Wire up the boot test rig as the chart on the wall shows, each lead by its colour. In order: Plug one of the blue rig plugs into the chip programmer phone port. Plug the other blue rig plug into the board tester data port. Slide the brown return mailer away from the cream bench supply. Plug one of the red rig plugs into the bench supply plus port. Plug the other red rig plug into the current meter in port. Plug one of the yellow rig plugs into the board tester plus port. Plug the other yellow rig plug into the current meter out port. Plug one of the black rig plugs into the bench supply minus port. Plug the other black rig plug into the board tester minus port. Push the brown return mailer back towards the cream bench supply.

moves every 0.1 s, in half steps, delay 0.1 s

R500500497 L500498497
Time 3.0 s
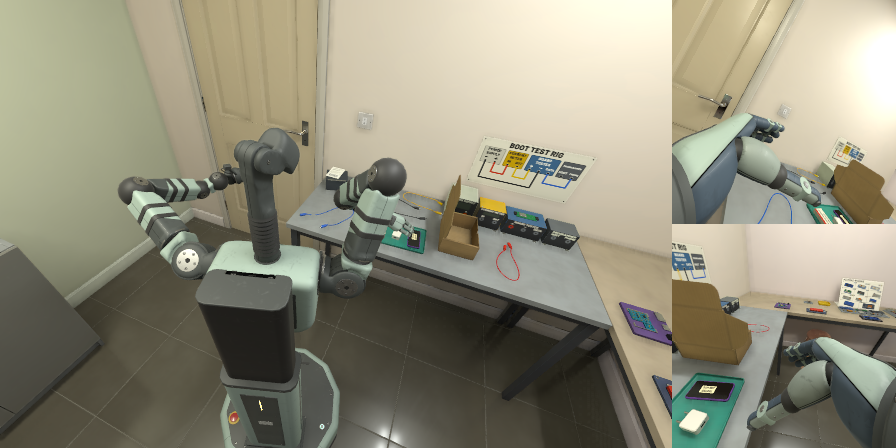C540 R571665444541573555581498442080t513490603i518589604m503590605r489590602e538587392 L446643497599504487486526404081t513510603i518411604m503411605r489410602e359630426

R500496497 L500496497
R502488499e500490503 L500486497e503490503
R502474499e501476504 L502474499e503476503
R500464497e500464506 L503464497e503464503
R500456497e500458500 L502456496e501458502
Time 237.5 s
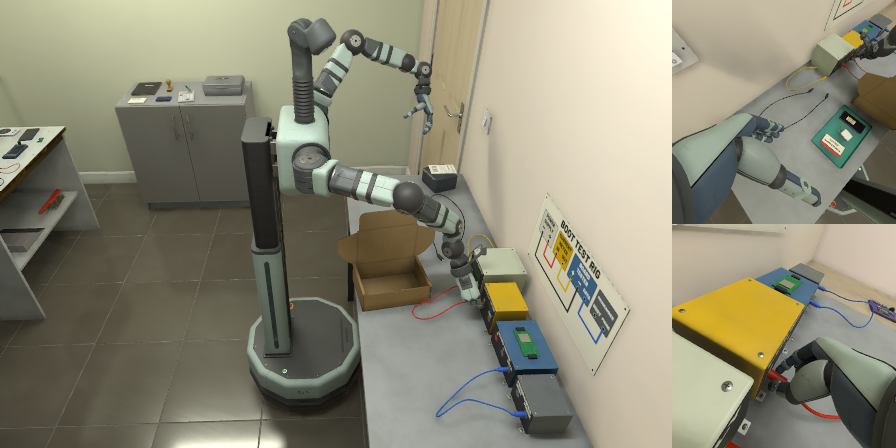C537 R610776507545588512500514401003t511529604i513554606m506537553r492536547e546681516 L575695665441567455420443519081t513510603i518411604m503411605r489410602e512625688

Rt501492500i499506499m500499505r500499504
Ri499503499m500499507r500498505
Rm500500507r500498505
Rr500499504
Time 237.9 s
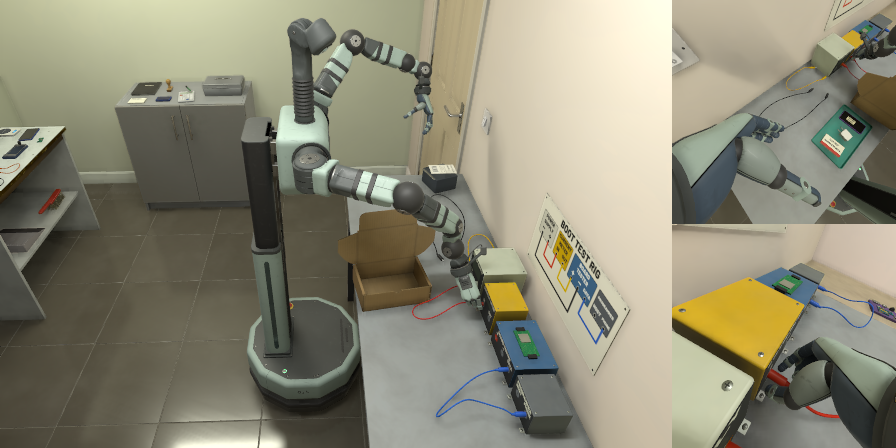C537 R610776507545588512500514401013t512522604i512559605m506536559r492534552e546681516 L575695665441567455420443519081t513510603i518411604m503411605r489410602e512625688

Rr500500503
R494494500m499500502
R487488500
R481476500502500499500r500500501
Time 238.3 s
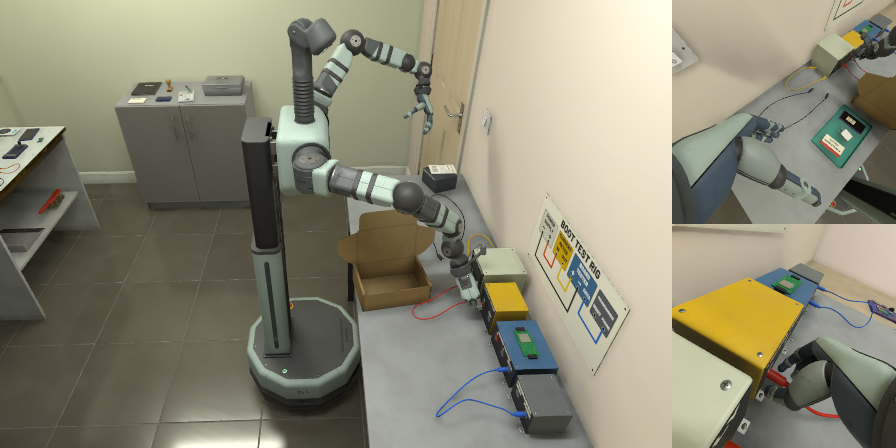C537 R610775507545588512500514401013t512522604i512559605m505536562r492534555e546680515 L575695665441567455420443519081t513510603i518411604m503411605r489410602e512625688

R477464501502498501500
R471456501502492501500
R463454503504484501500
R456462507508478500500
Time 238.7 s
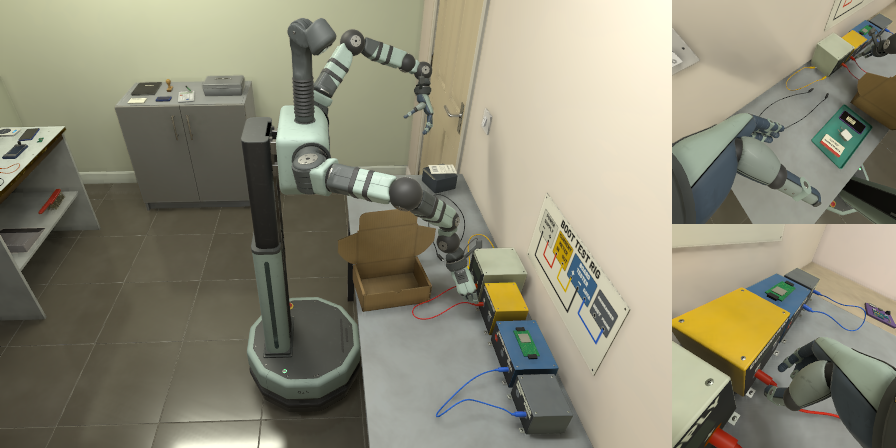C537 R604767508544588517506516401013t512522604i512559605m505536562r492534556e542671508 L575695665441567455420443519081t513510603i518411604m503411605r489410602e512625688

R453470510511470501500
R452476513513466500500
R450478513513464502500
R450480513513462502500
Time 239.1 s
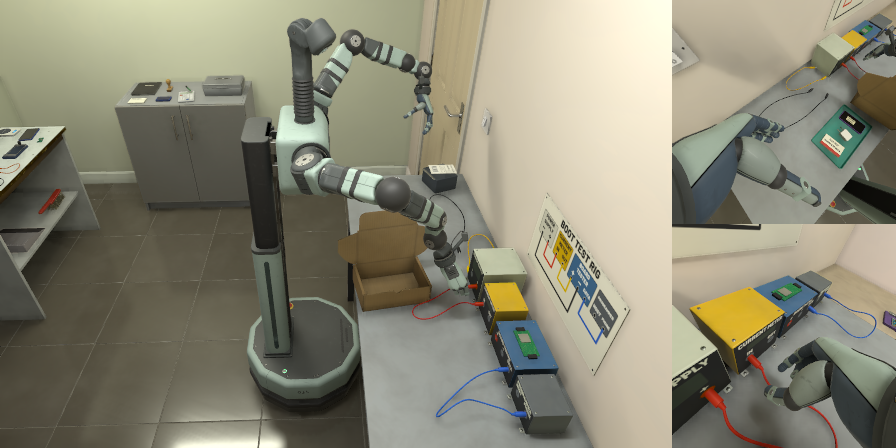C537 R594762511537586534528524407013t512522604i512559605m505536562r492534556e530665494 L575695665441567455420443519081t513510603i518411604m503411605r489410602e512625688

R450480513513462500500
R452478515513464500500
R452476515513464502500
R461468516513464502500
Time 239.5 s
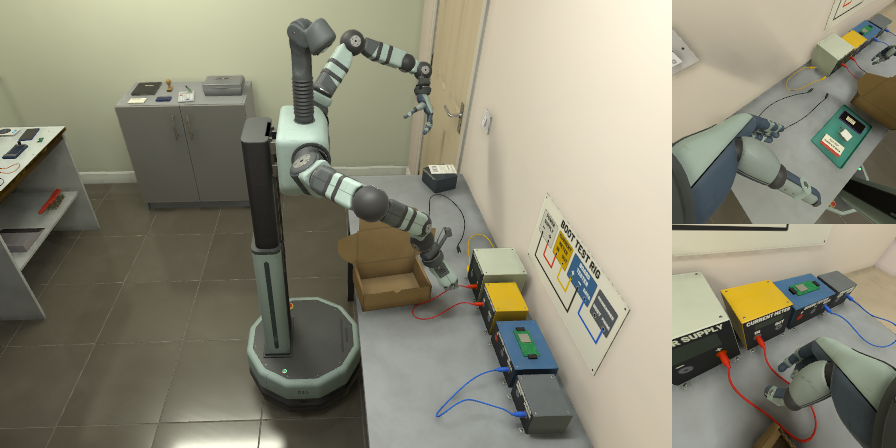C537 R584758515525583550550533420013t512522604i512559605m505536562r492534556e514664483 L574695665441567455420443519081t513510603i518411604m503411605r489410602e512625688

R470454518513464502500e435512465
R480432517510464505500
R491412517509464508500
R501398518509464510500
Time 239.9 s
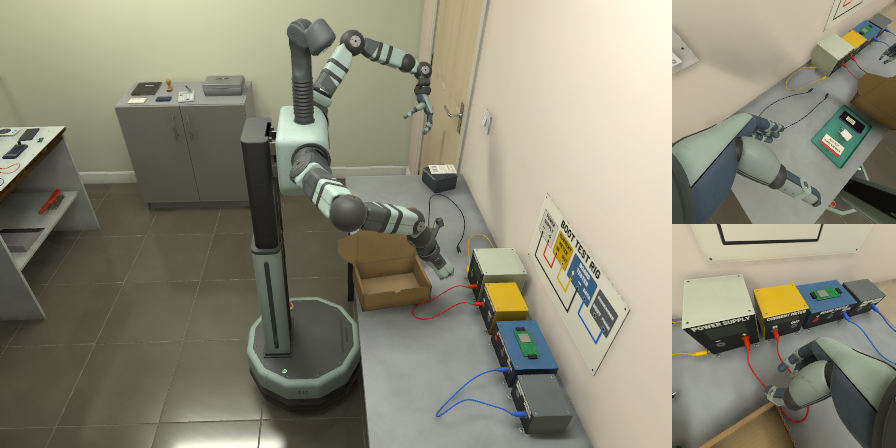C537 R579744519508578562568541439013t512522604i512559605m505536562r492534556e503664477 L574695665441567455420443519081t513510603i518411604m503411605r489410602e512626688

R506392519509466510500
R506386521509466510500
R507386523509466510500
R507386523509464510500
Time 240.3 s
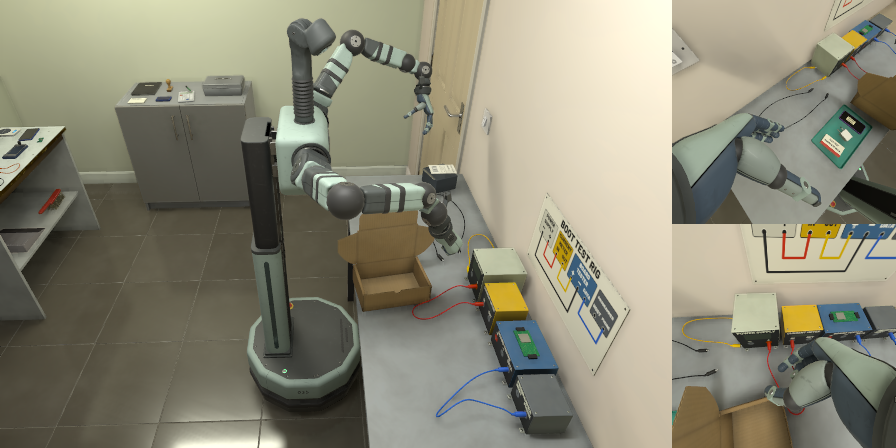C537 R580721523487574566577549460013t512522604i512559605m505536562r492534556e503654480 L575695665441567455420443519081t513510603i518411604m503411605r489410602e512626688

R505388524509464510500
R505396522507468508500
R504408520507470508500
R503430516506478506500
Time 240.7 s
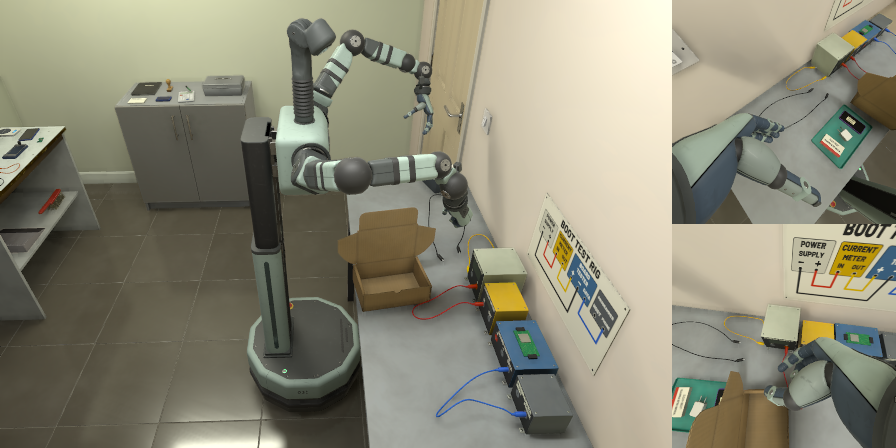C537 R581700527467569565581556482013t512522604i512559605m505536562r492534556e508642489 L575695665441567455420443519081t513510603i518411604m503411605r489410602e512626688

R501452510506484505500
R497474505
R496490501
hold
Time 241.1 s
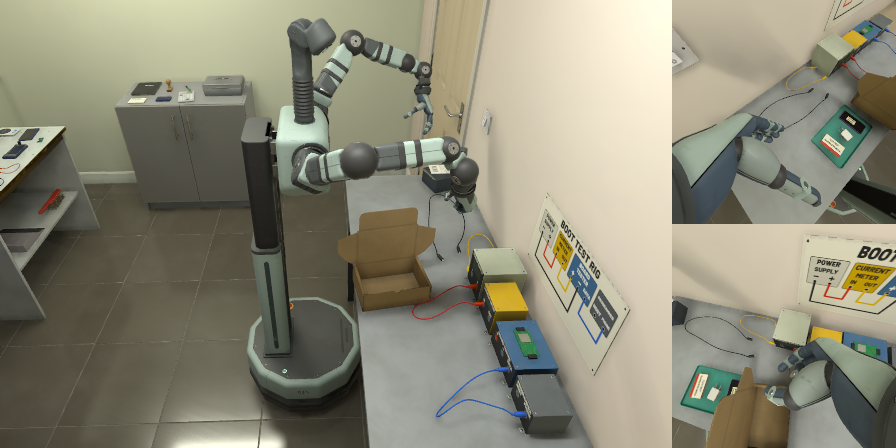C537 R582693528461566564581558489013t512522604i512559605m505536562r492534556e510638493 L575695665441567455420443519081t513510603i518411604m503411605r489410602e512626688

hold
hold
B500499496
B501497485
R498498499500498500500 B502493470
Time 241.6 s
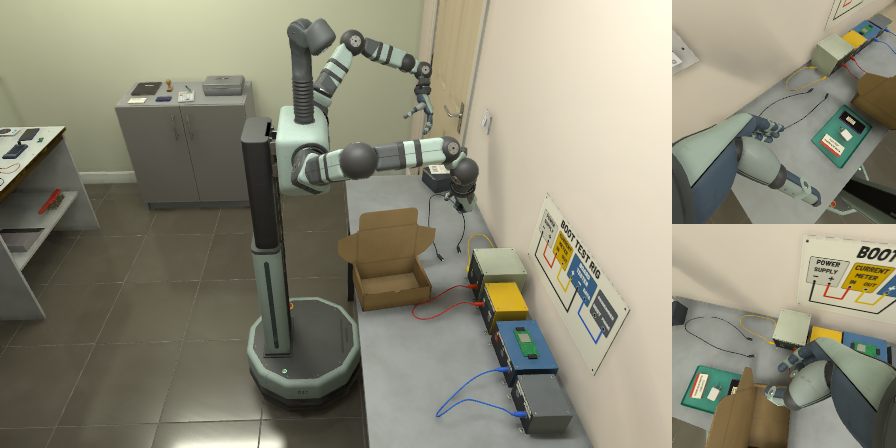C537 R581693527462566564581558488013t512522604i512559605m505536562r492534556e509638491 L575695664441567456420443520081t513510603i518411604m503411605r489410602e513626686

B503490456
B503486443
B503484434
B503483428
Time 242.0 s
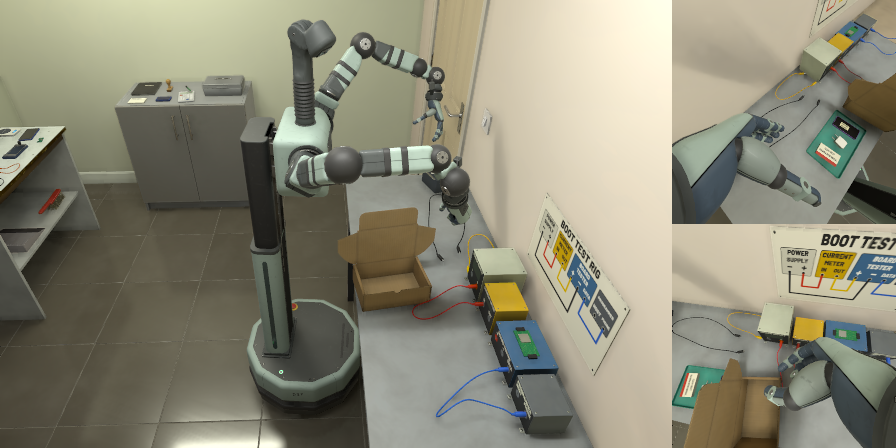C537 R572693507470567568578558478013t512522604i512559605m505536562r492534556e494638480 L585695644435567464424443531081t513510603i518411604m503411605r489410602e528626672

B504483425
B504483425
B503483430
B503485436
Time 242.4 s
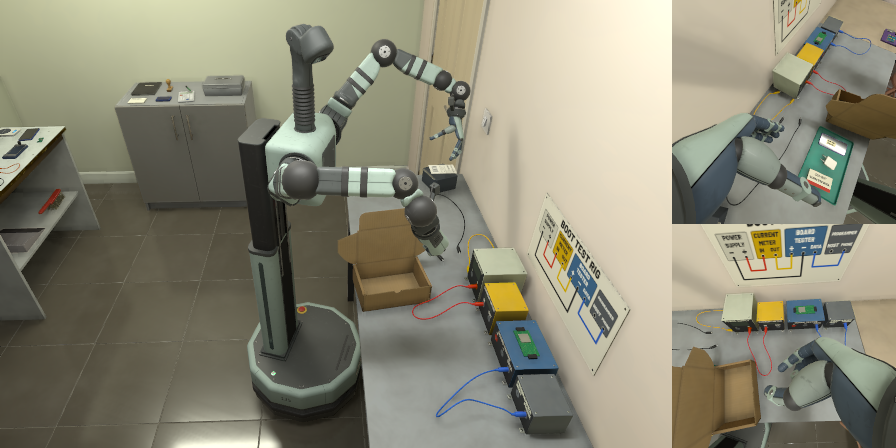C537 R551693477486566573572558462013t512522604i512559605m505536562r492534556e469638468 L592695608429567479432443546081t513510603i518411604m503411605r489410602e543626648

B503487446
B502490458
B501494473
B501498487
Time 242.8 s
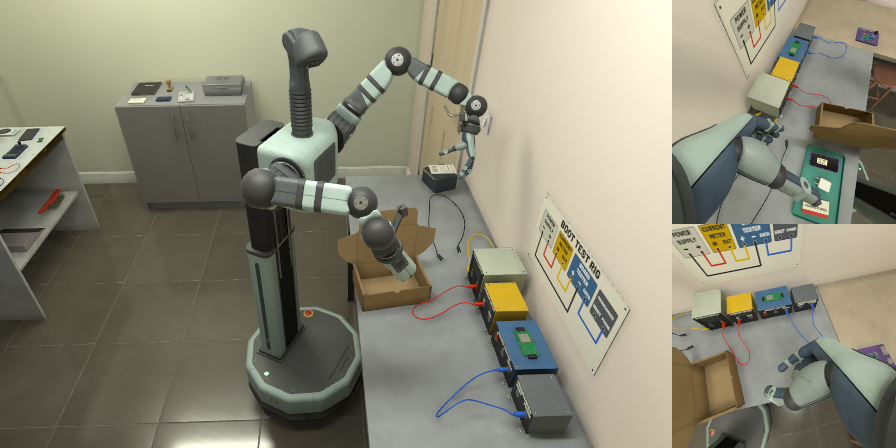C537 R533693459497566575566558452013t512522604i512559605m505536562r492534556e453638464 L593695583427567490440443556081t513510603i518411604m503411605r489410602e550626633

hold
R502498508
hold
hold
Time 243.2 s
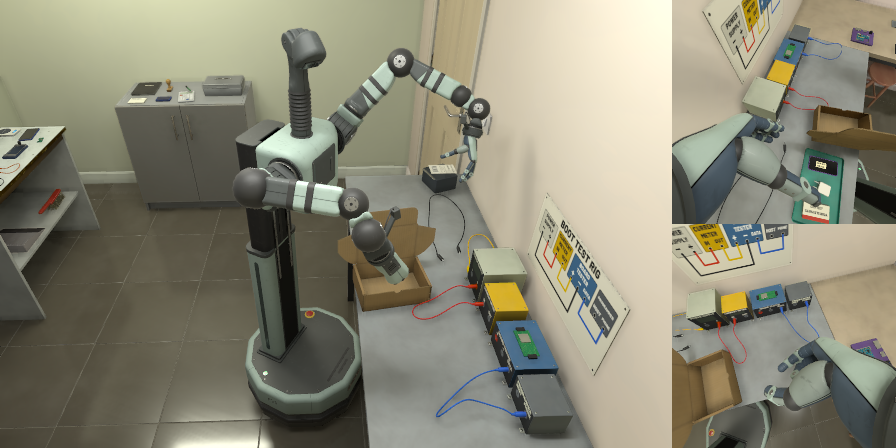C537 R532693459497567575565558451013t512522604i512559605m505536562r492534556e453638464 L594695582427567490440443557081t513510603i518411604m503411605r489410602e550626632

hold
hold
hold
hold
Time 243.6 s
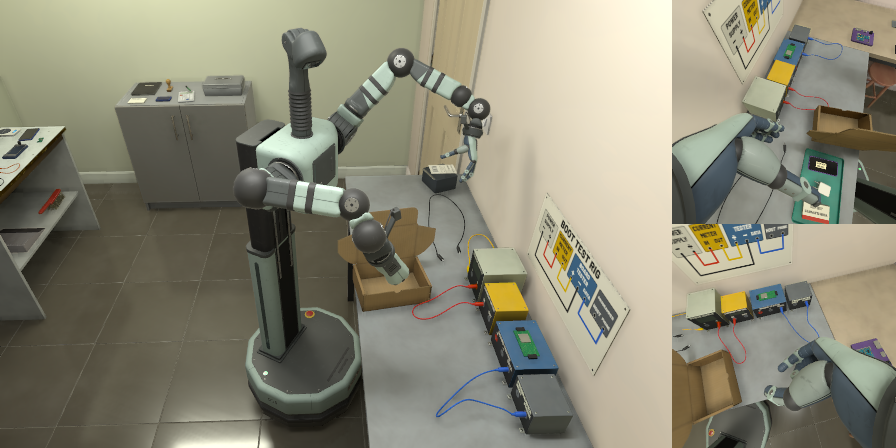C537 R531693458497566575565558451013t512522604i512559605m505536562r492534556e453638464 L593695581427567491440443556081t513510603i518411604m503411605r489410602e550626632

hold
Li499500500m500504500r500501500
Li498500500m500524497r500515501
Li496500500m501545480r500540492
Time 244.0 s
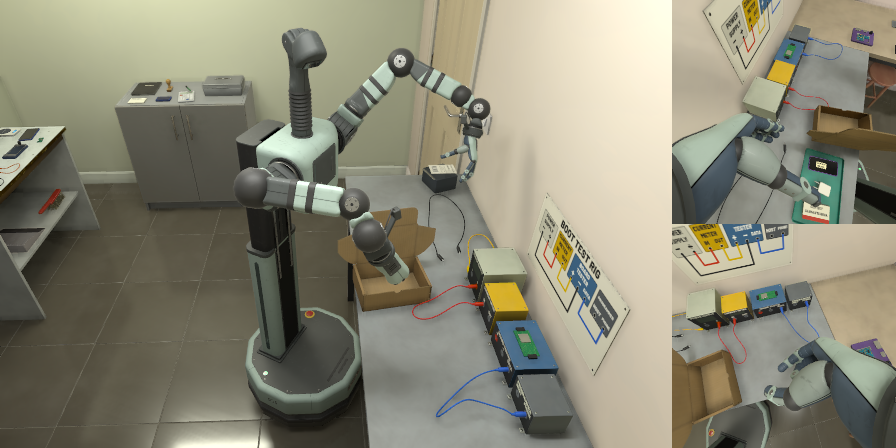C537 R532693459497566575565558451013t512522604i512559605m505536562r492534556e453638464 L594695582427567490440443557081t513510603i517411604m503413605r489411602e550626632

Li496500500m501545466r502553468
Lm501528462r502539454
Lr502517463
hold
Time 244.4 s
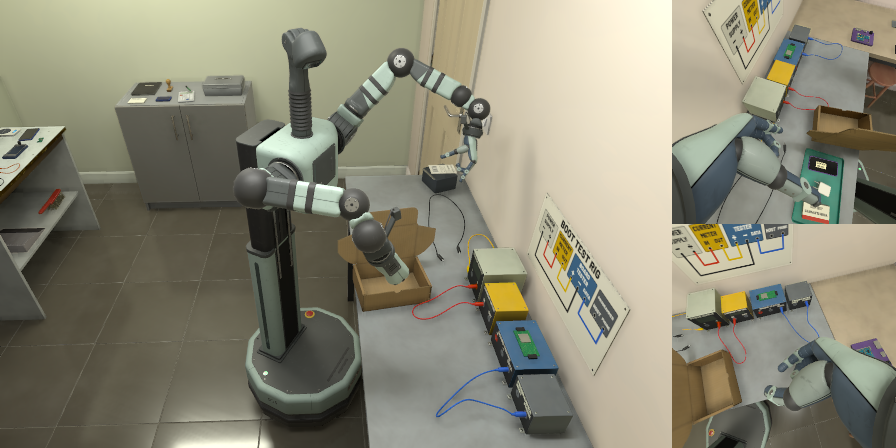C537 R532693459497566575565558451013t512522604i512559605m505536562r492534556e453638464 L593695581427567491440443556061t513510603i513412604m504462569r491466566e550626632

Lm501501496r500500494
L498500501t500499500i500502500r500500498
L500510500499498498500t500496501i500505501m500500499
L504522499496496495500t500492501i500508501
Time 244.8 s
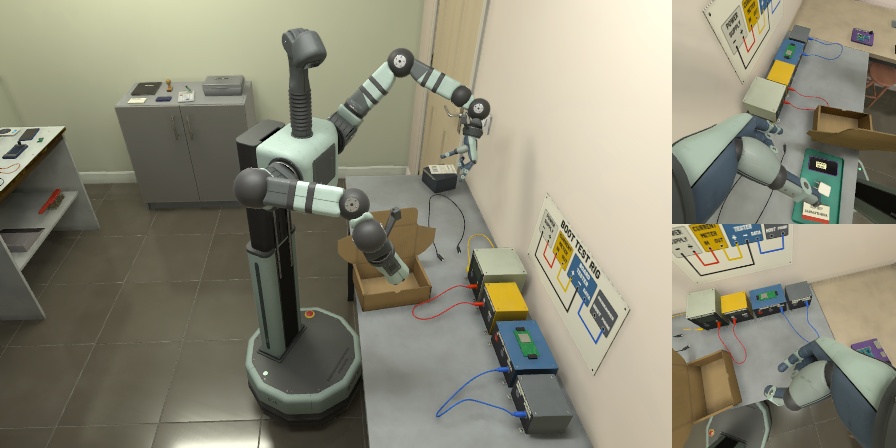C537 R532693459497566575565558451013t512522604i512559605m505536562r492534556e453638464 L594695581427568490440443556058t513510603i513415605m505464562r491466556e550626632

L511544495495490491500t500490501i500508500
L516566491494486487500t500489501i500506499
L522586489490482482500t500489500
L525598486487480479500t500489500i500504499
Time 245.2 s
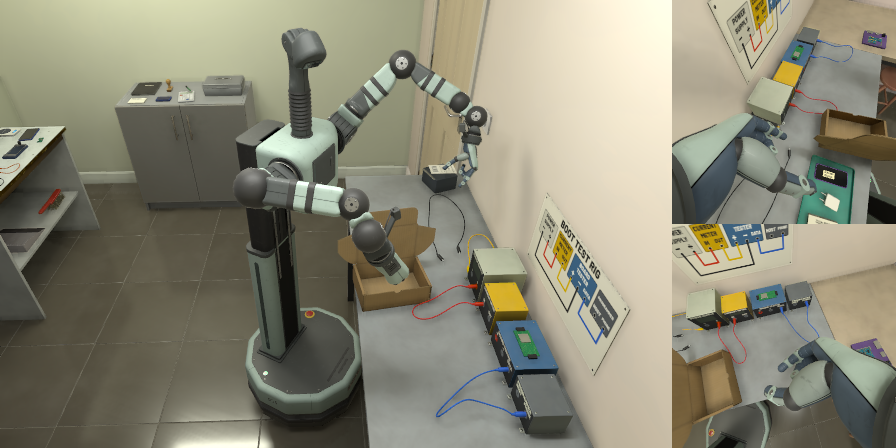C537 R532693459497566575565558451013t512522604i512559605m505536562r492534556e453638464 L597706579433572482432450553041t513499605i513426606m505463562r491466556e553629632

L527602486489480478500t500490500i500507500
L526604484489480478500t500490500i500510500
L526604484491478478500t500491500i500511500
L528602483491478476500t500491500i500510500
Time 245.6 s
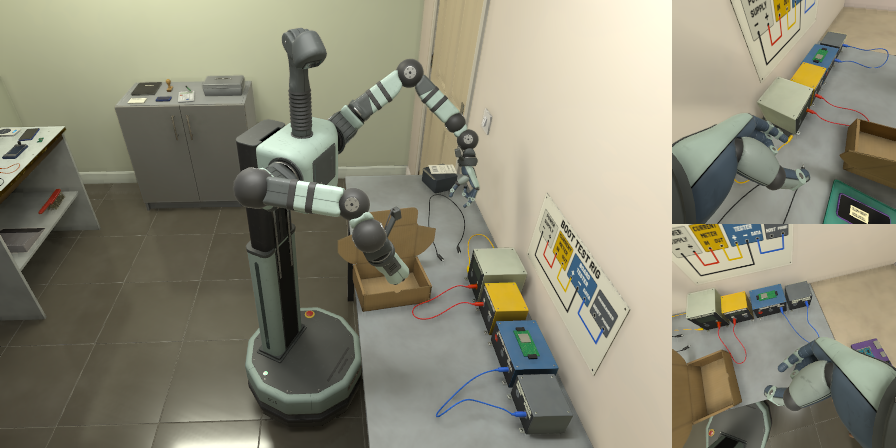C537 R532693459497566575565558451013t512522604i512559605m505536562r492534556e453638464 L603728575448579468418465546025t513486605i513434606m505463562r491466556e561638631

L528602483492478475500t500492498i500510498m500500499r500500499
L526604482494478475500t500501500i500502500m500500501r501500500
L526604482494476475500t499500500i499501500m500500501r501500500
L525602480494476475500t500494499i500507499m501500500r500500499
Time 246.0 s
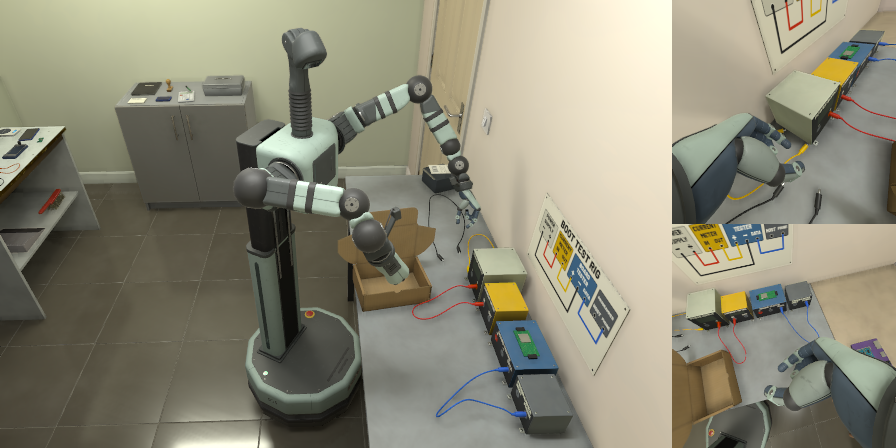C537 R532693459497566575565558451013t512522604i512559605m505536562r492534556e453638464 L610750571468585458408482534014t513480604i513443605m505463562r492466555e569653627

L523594485495480478500t502477493i503522492m500500497r500500498
L517588488497484482500t500499500i500500499m500500499r499500500
L512572490497490489500i499491502m500500501r500500501
L505556494498494492500t499512503
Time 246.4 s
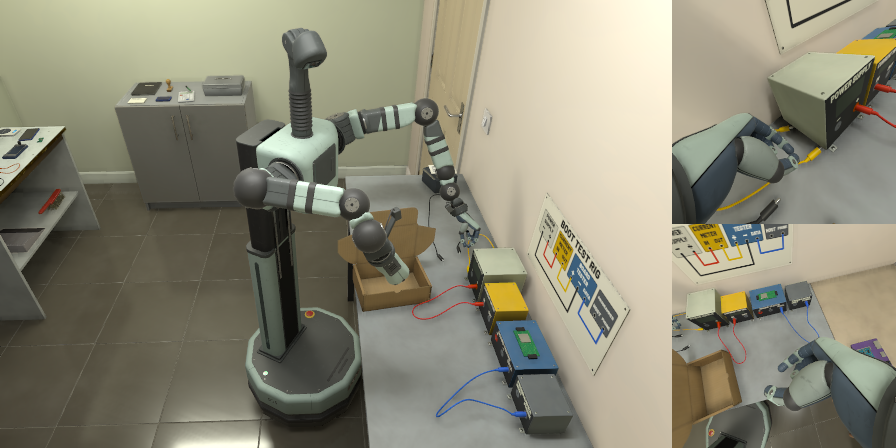C537 R532693459497566575565558451013t512522604i512559605m505536562r492534556e453638464 L615770567486587452402496521000t513470602i514452602m505463561r492466554e574670621

L502536499m500500501
L499520502
L498508501
hold
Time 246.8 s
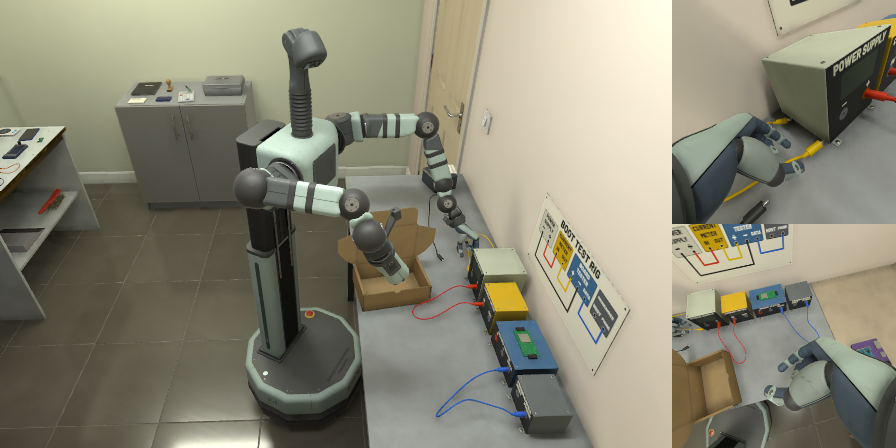C537 R532693459497566575565558451013t512522604i512559605m505536562r492534556e453638464 L616777567489587451402498519014t513479604i513442605m505463562r492466555e574676620

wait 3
L499498502
hold
L497496505
hold
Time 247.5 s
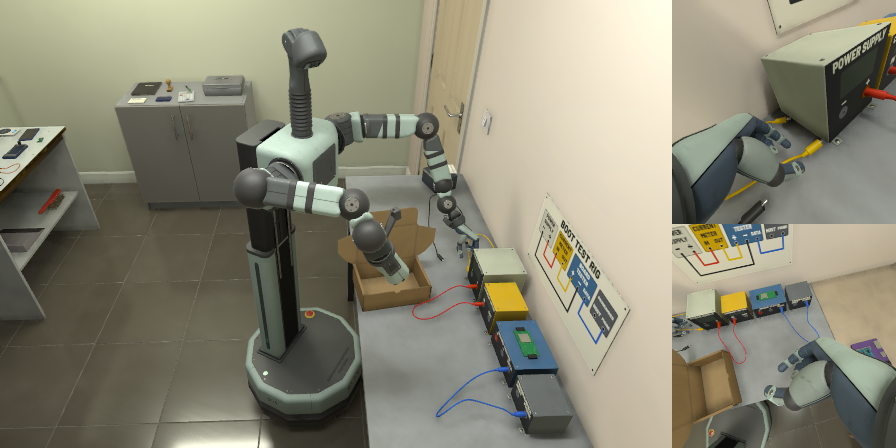C537 R532693459497566575565558451013t512522604i512559605m505536562r492534556e453638464 L616777567489587451402498520014t513479604i513442605m505463562r492466555e574675620

hold
hold
L499504490500494500500
L501510477500488500500
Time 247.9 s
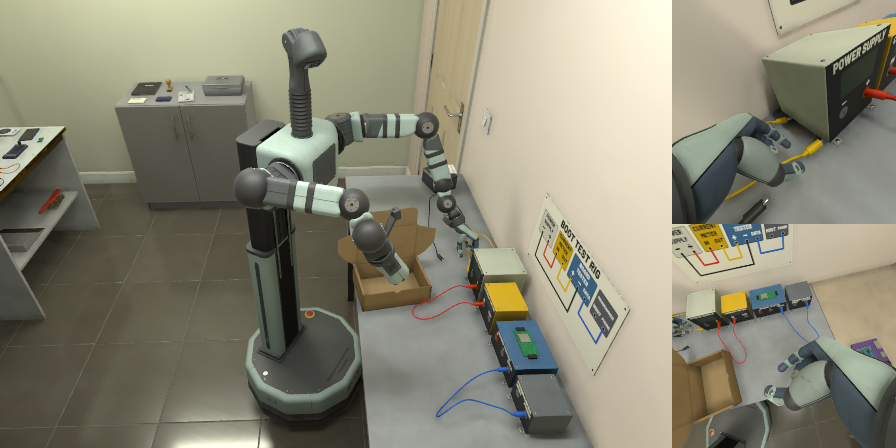C537 R532693459497566575565558451013t512522604i512559605m505536562r492534556e453638464 L616777566490587451402498518014t513479604i513442605m505463562r492466555e574676619

L502516466500482500500
L501518462500482500500
L499516471500488500500
L499510484500494500500
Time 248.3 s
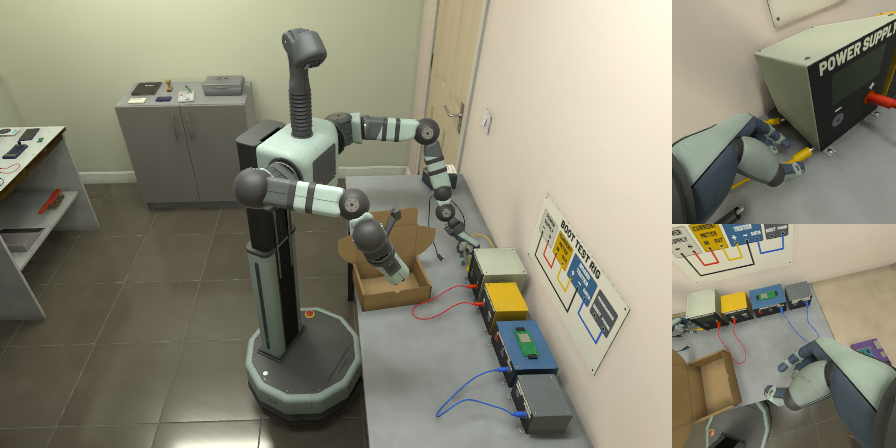C537 R532693458497566575565558451013t512522604i512559605m505536562r492534556e453638464 L617781559495587450400498507014t513479604i513442605m505463562r492466555e574679613

L497506497
hold
hold
hold
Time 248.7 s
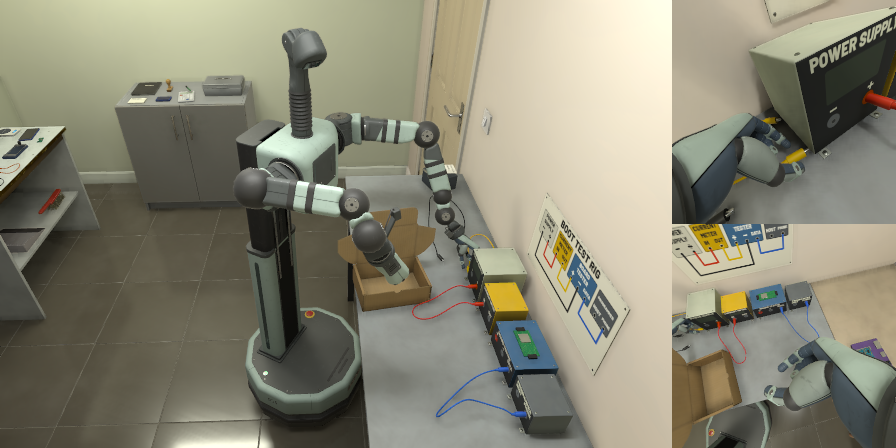C537 R532693459497566575565558451013t512522604i512559605m505536562r492534556e453638464 L617782558495587450400498506014t513479604i513442605m505463562r492466555e574680612

L500500500
L500502500
L498506501
L499508502
L499508502
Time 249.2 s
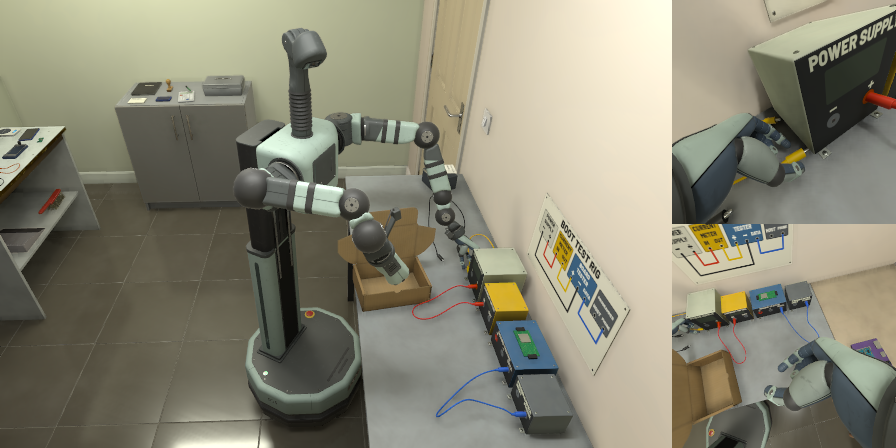C537 R532693459497566575565558451013t512522604i512559605m505536562r492534556e453638464 L617783558495587450400498506014t513479604i513442605m505463562r492466555e574681612

L499508502
L498508501
L498508501
L499510502
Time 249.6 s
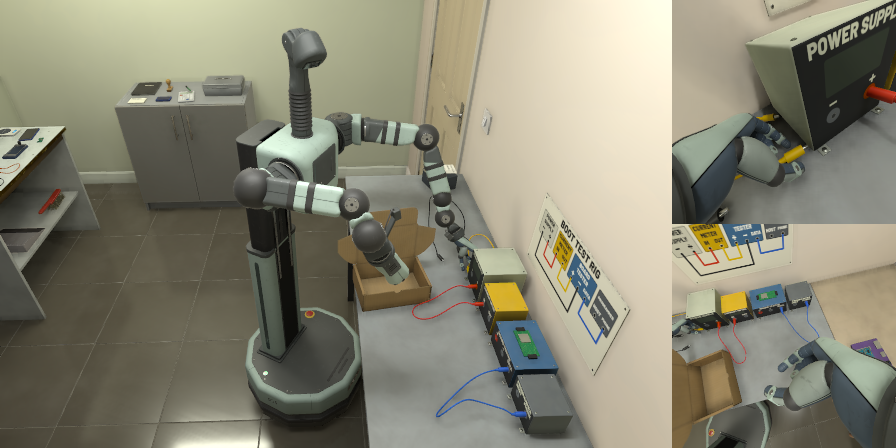C537 R532693459497566575565558451013t512522604i512559605m505536562r492534556e453638464 L617785558495587450400498506014t513479604i513443605m505463562r492466555e574683612

L499498502
hold
hold
hold
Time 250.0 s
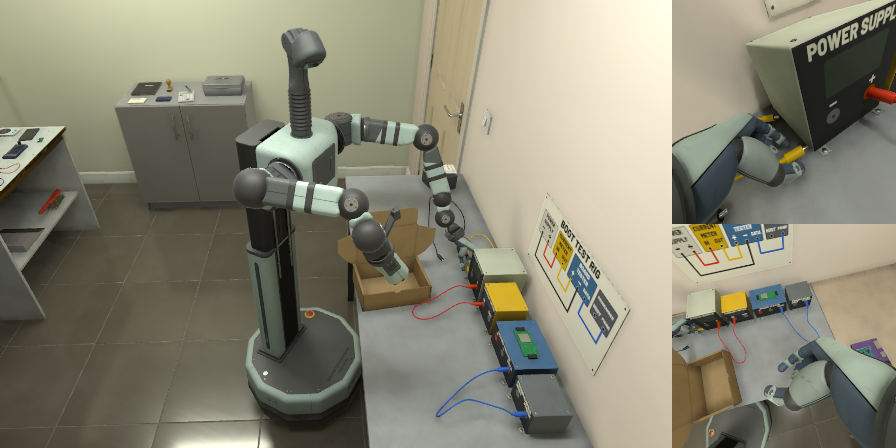C537 R532693458497566575565558451013t512522604i512559605m505536562r492534556e453638464 L617785558495587450400498506014t513480604i513443605m505463562r492466555e574683612

hold
hold
Lt500497500i500503500
Lt500495500i500505500
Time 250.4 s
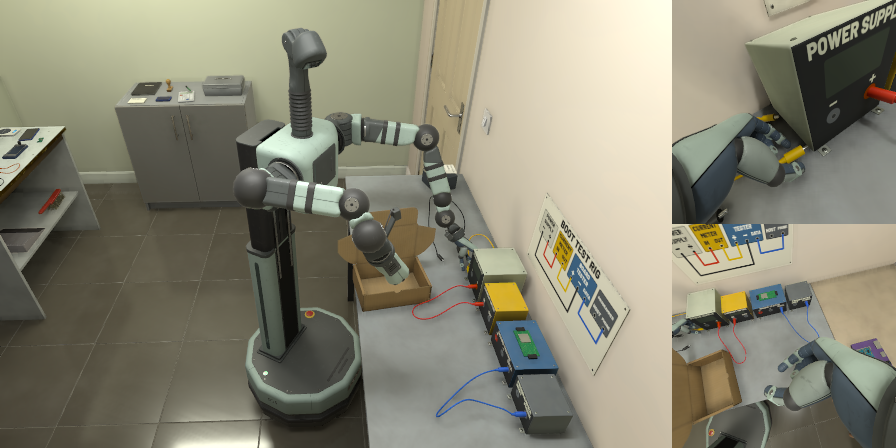C537 R532693459497566575565558451013t512522604i512559605m505536562r492534556e453638464 L617785558495587450400498506014t513479604i513442605m505463562r492466555e574683612

Lt500495500i500505500
Lt500496500i500506500
Lt500496500i501506500
L496500501t500496500i501506500
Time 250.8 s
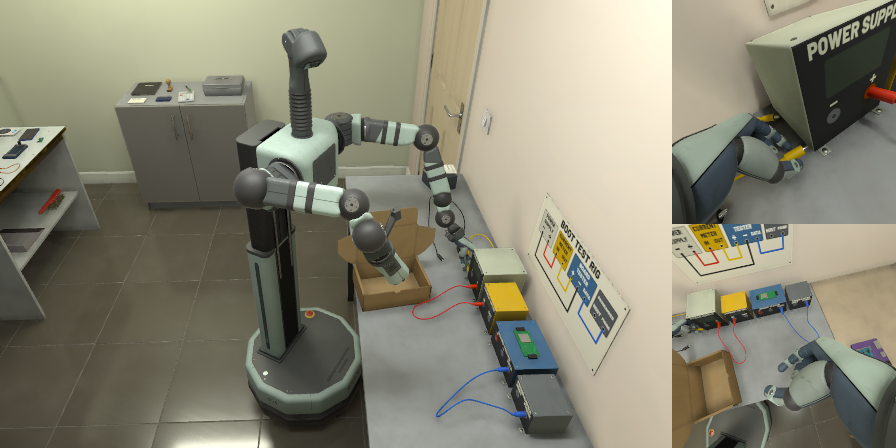C537 R532693459497566575565558451013t512522604i512559605m505536562r492534556e453638464 L617785558495587450400498506006t513474604i513448606m505463562r492466555e574683612

Lt500496500i501506500
Lt500498500i500504499
L499504502t500494498i501508497m500500498r500500498
L499506502t500493497i501509496m500500497
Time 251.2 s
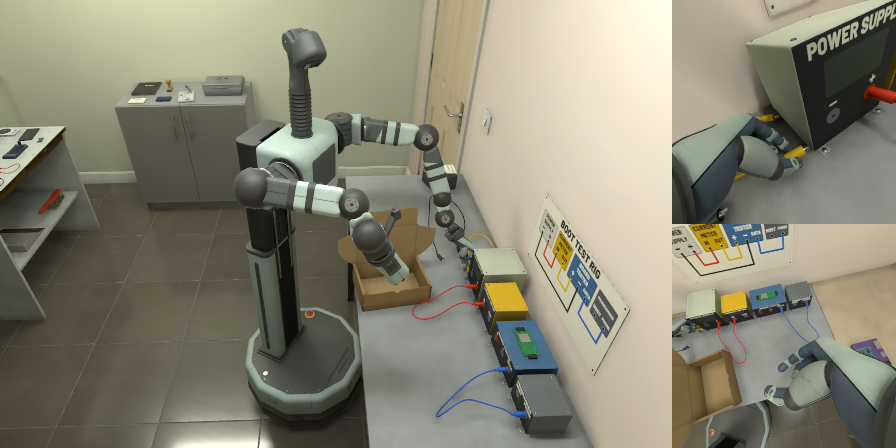C537 R532693459497566575565558451013t512522604i512559605m505536562r492534556e453638464 L617785558495587450400498506003t513473605i513451606m505463562r492466555e574683612

Lt500490497i501510497r500500497
L497506503m500500497
Li501508498r500500498
Lm500500497r500500498
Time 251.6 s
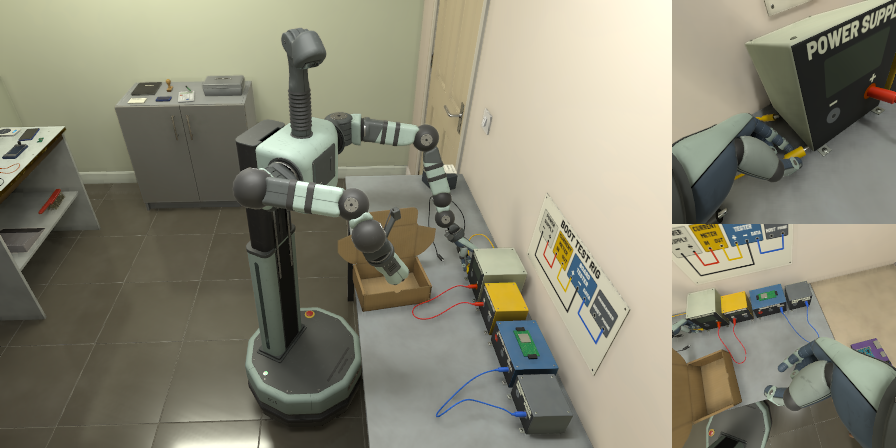C537 R531693459497566575565558451013t512522604i512559605m505536562r492534556e453638464 L617785558496586450400498506002t513473605i513453606m505463558r492466552e574683612

L497508503
Lm500500497r500500498
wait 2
L499498504500500500500m500499498r500499498
L498494507
L498482513
